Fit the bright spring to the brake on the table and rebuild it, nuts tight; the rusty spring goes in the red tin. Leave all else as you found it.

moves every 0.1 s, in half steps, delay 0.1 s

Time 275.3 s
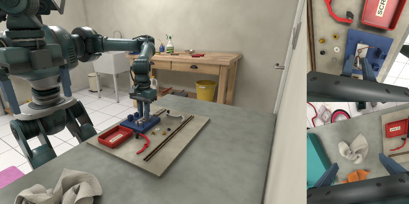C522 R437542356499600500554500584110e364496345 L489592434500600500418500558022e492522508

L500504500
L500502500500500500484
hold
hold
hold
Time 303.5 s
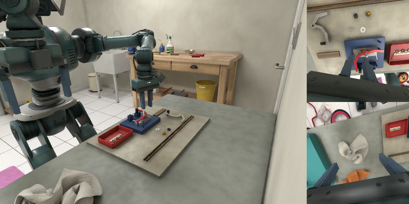C522 R437542356499600500554500584110e364497345 L492582440500600500420500440026e492515514

L548550435502452499500
L535568453499452498500
L522564473499450498500
L512544486499454498500
L504524495499472498500
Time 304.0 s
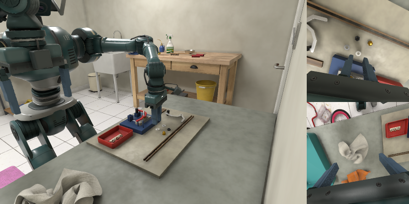C522 R438542356499600500554500584110e364497345 L503594425500600500459500409026e491521498

hold
hold
hold
L501514502
L501526502
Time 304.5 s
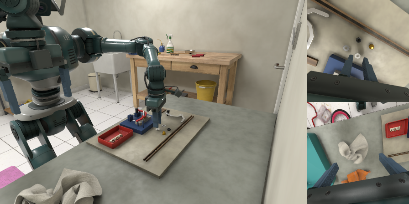C522 R437542356499600500554500584110e364497345 L503596424500600500467500406026e490523497

L500528500
L500520500
L500512500
hold
L500502500500500500483
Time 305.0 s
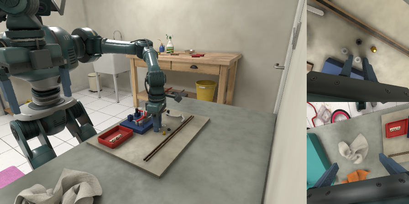C522 R437542356500600500554500584110e364497345 L503601425500600500467500406026e490526496

hold
hold
hold
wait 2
L501488502
L500468503
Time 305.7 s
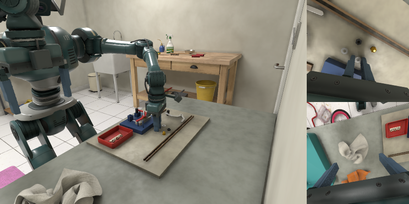C522 R437542356499600500554500584110e364497345 L503601424500600499466499406017e490526496

L494440502
L485422507
L466418521
L447428536
L442458540
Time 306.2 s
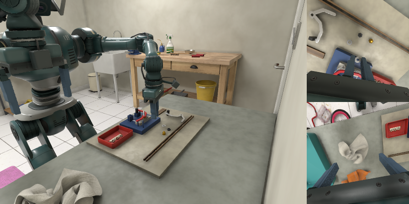C522 R437542355499600500554500584110e364497345 L499585427501600499467500406017e491518502

L447490536
L469510522
L489514506
L498510501
L500504500
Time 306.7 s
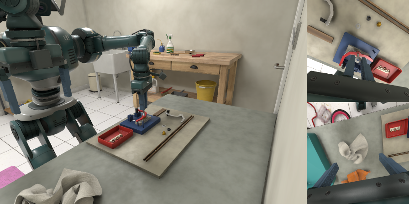C522 R437542356499600500554500584110e364497345 L489581434500600500467500406017e492515509

hold
hold
L502502499
L502506499
L502508499
L502508499
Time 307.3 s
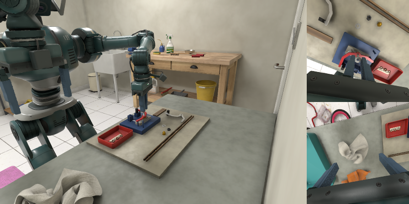C522 R437542356499600500554500584110e364497345 L489583434500600500467500406017e492516509

L500508500
L500510500
L500512500
L500510500
L500510500e500496493
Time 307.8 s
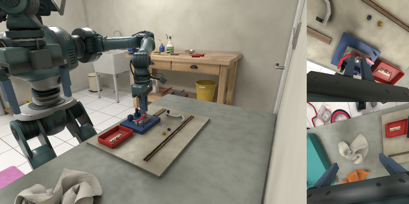C522 R437542356499600500554500584110e364497345 L489585434500600500466500406017e492517509

L500510500e500496493
L500510500
L500510500
L500510500
L500510500
